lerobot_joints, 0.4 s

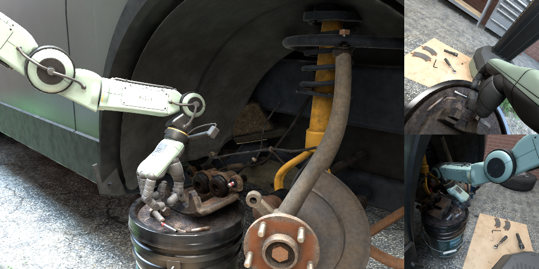R joints 22 44 35 -17 -109 162, 556 -279 414, 5 -12 -99, -100 5 -5, 1, tips 23 42 129, 24 71 131, 8 52 90, -13 49 80. Torso joints 300. Camera -7 -1012 833, 66 71 -25, 73 -68 1
{"j1.pos": 22.0, "j2.pos": 43.9, "j3.pos": 34.9, "j4.pos": -16.8, "j5.pos": -109.2, "j6.pos": 162.3, "grip.pos": 1, "thumb_x.pos": 22.7, "thumb_y.pos": 41.8, "thumb_z.pos": 128.8, "index_x.pos": 24.3, "index_y.pos": 71.1, "index_z.pos": 130.5, "middle_x.pos": 8.3, "middle_y.pos": 52.4, "middle_z.pos": 89.8, "ring_x.pos": -13.4, "ring_y.pos": 48.6, "ring_z.pos": 79.7, "t1.pos": 300.1}

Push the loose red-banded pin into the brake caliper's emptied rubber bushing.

{"j1.pos": 22.0, "j2.pos": 43.7, "j3.pos": 36.0, "j4.pos": -16.8, "j5.pos": -110.0, "j6.pos": 162.0, "grip.pos": 1, "thumb_x.pos": 22.6, "thumb_y.pos": 42.0, "thumb_z.pos": 128.8, "index_x.pos": 24.3, "index_y.pos": 70.9, "index_z.pos": 130.4, "middle_x.pos": 8.3, "middle_y.pos": 52.5, "middle_z.pos": 89.9, "ring_x.pos": -13.4, "ring_y.pos": 49.0, "ring_z.pos": 79.3, "t1.pos": 256.7}
